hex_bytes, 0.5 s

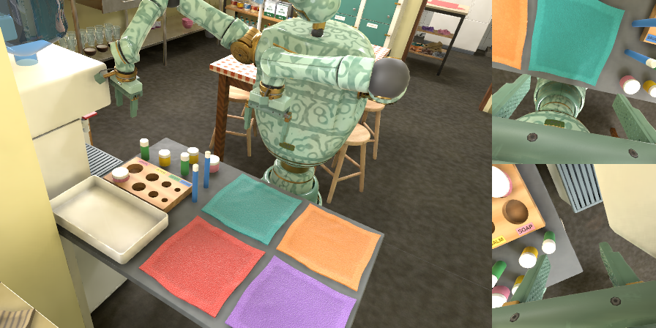R -349 607 1116, -10 99 12, -77 -16 62, 66. L 115 540 928, 0 100 0, -87 0 50, 110. Base. Camera 816, 6 58 81, 99 -11 0

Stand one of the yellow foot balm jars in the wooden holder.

8047077DD8008008006677FE8047FF800800800000801802803
